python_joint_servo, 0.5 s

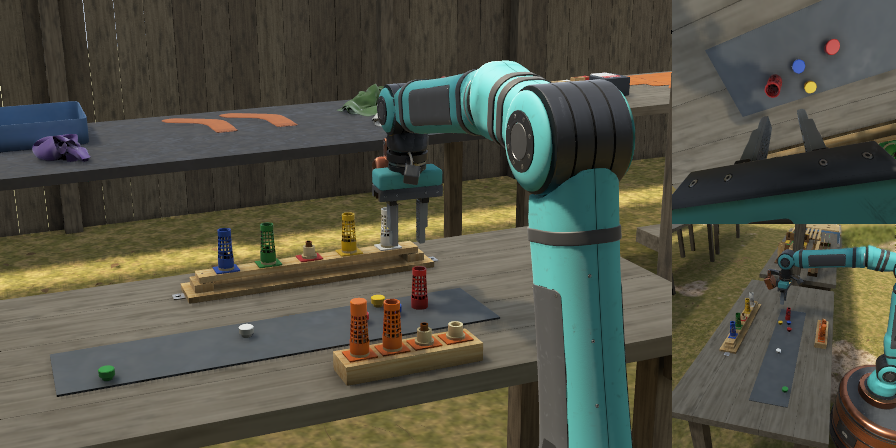R joints -1 5 96 0 78 1, 711 11 122, 1 0 -100, 0 100 0, 37. Camera -786 497 634, 93 -22 -30, -24 -97 -3
arm.servo_j([-0.017, 0.091, 1.670, 0.003, 1.369, 0.014])
arm.gripper.move(0.037)

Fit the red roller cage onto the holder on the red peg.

arm.servo_j([-0.002, 0.044, 1.762, 0.001, 1.329, -0.001])
